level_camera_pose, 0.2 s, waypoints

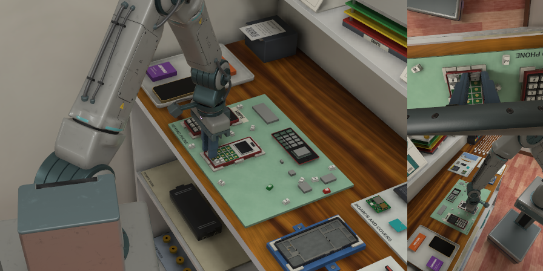R 16 1062 1234, 0 100 0, -46 0 89, 20. Base. Camera 1094, 0 64 77, 100 0 0
R504766559500600500454500589020 B500500500

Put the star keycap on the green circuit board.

R504765558500600500455500589020
